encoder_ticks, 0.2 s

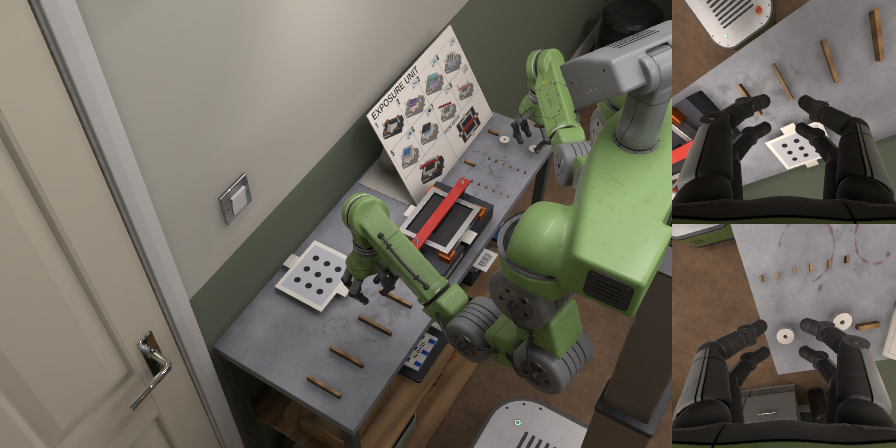R joints 50 7 41 54 134 129 93, 386 -566 57, 0 0 -100, 99 -17 0, 36, tips 18 -26 146, 18 26 147, -18 26 147, -18 -26 147. L joints -10 -21 71 68 106 164 -4, 455 128 150, 0 -1 -100, 50 86 -1, 30, tips 19 23 146, 18 -23 146, -18 -23 147, -18 23 147. Torso joints 791. Base. Camera -134 942 1562, 41 -50 -76, -82 -56 -7
2622,2133,2518,2663,3568,3519,3105,36,18,-26,146,18,26,147,-18,26,147,-18,-26,147,1933,1814,2851,2824,3256,3913,2000,30,19,23,146,18,-23,146,-18,-23,147,-18,23,147,791,0,0,2048

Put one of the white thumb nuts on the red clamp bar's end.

2620,2134,2514,2664,3569,3517,3113,36,18,-26,146,18,26,147,-18,26,147,-18,-26,147,1933,1814,2851,2824,3256,3913,2000,30,19,23,146,18,-23,146,-18,-23,146,-18,22,147,791,0,0,2048
